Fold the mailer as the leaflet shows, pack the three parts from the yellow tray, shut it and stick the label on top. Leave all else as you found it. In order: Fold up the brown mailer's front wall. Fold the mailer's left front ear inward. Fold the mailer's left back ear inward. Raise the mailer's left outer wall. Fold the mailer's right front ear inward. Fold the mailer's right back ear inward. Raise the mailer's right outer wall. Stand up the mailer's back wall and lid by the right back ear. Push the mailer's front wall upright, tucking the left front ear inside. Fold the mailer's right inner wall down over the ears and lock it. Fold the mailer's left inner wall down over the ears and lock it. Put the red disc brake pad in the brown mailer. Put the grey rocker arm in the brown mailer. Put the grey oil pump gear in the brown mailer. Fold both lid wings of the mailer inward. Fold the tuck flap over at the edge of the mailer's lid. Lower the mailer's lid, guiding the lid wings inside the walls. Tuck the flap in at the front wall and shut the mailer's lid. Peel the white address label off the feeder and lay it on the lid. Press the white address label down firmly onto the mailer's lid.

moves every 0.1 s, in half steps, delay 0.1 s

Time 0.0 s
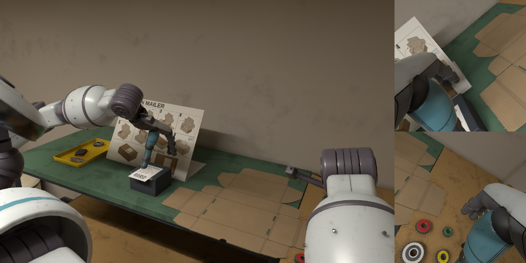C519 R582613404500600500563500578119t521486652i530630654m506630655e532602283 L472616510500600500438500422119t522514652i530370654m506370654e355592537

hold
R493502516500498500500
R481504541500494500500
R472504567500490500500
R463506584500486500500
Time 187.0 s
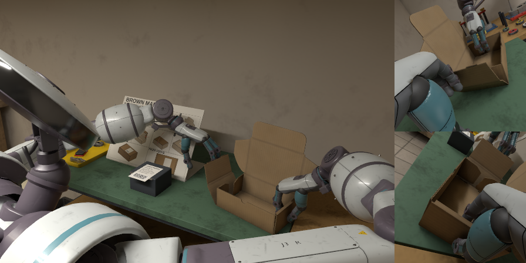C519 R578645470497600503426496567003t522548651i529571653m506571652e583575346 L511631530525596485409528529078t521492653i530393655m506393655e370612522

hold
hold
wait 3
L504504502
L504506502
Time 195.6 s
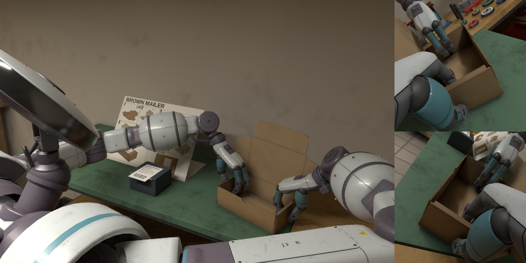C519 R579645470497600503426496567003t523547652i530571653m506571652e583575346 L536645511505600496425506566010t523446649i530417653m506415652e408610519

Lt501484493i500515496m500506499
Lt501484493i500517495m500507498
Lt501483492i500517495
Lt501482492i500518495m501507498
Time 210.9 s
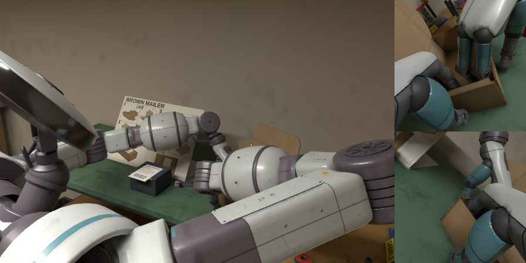C519 R526647490519596523530472591035t521531653i530586655m506587655e576558369 L535647512503600498426503567021t521455652i530418654m506410654e409610518

R503554500 Lt501498500i500501500
Rt510475502
R503554503
Rt510474502
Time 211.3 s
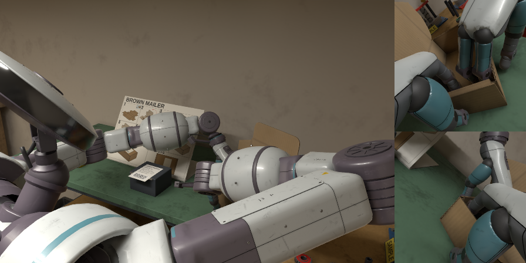C519 R526647489519596523530472591033t521533652i530586655m506587655e576558369 L535647512503600498426503567021t521456653i530418654m506410654e409610518

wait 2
Lt500499500
R504550502
R504530499t511474503 Lt501500500i501500500
R504508499t511473503 Li500499500
R502484499 Lt500501500
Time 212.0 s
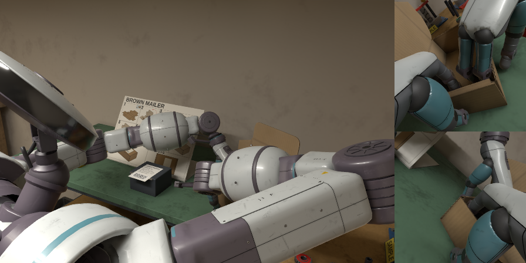C519 R526647489519596523530473591034t521532652i530586655m506587655e576558369 L535647512503600498426503567021t521456653i530418654m506410654e409610518

R499462496t506478501
R500440497t502491500
R498426501502502499500t493515500 Lt500499500i500501500
R490442510500510500500t492521499 Lt500497500i500502500
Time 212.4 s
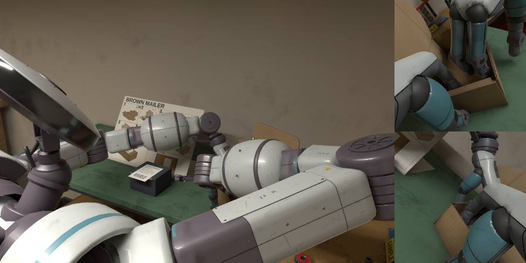C519 R527639489519595524530471591059t530507655i530586655m506587655e575553366 L536647513503600498426503567023t521457653i530417654m506410654e409610518

R482464525500520500500t493519498e479476548 Lt501496499
R475488536499528498500e480502578
R476502537499530498500e479520589 Lt500498500
R483508524e487516557 Lt499500500i500501500
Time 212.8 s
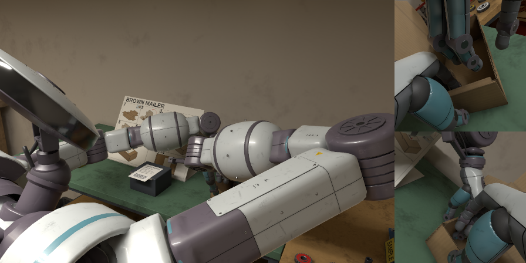C519 R523630493522595521542471586038t522528653i530586655m506587655e571548373 L536647513502600498426503567021t522456653i530417655m506410654e409610518

R493504508502506499500e495508522 Lt500501500
hold
Li500499500
hold
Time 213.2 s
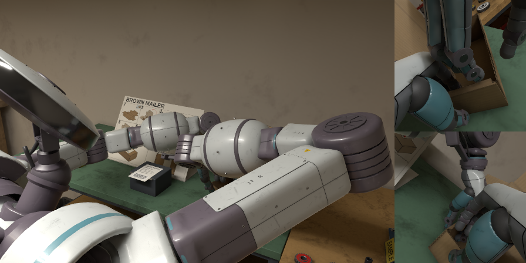C519 R521631496524595520549471582037t521529653i530586655m506587655e570550381 L536647513502600498426503567023t521457653i530418655m506410654e409610518

Lt501496499i500501500
L498502501500506500500t501488497i500507498m500503499
L497502503500514500500t502479493i500514496m500507498
Ri500500499 L497500503500518500500t503473489i500518494m500509497
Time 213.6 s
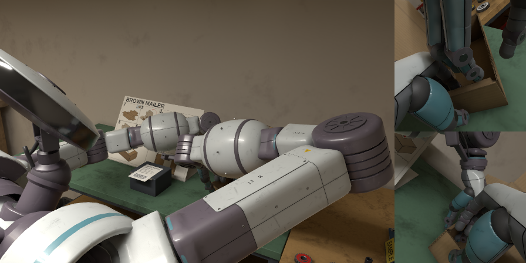C519 R521631496524595520549471582037t521529653i530586655m506587655e570550381 L535648513502600498427503568020t521455653i530418654m506411654e410610518

L497496505500518500500m500508498
L498494507500516500500i499515495m500508498
L496494508500516500500
L496494508500516500500t502480491i499517494
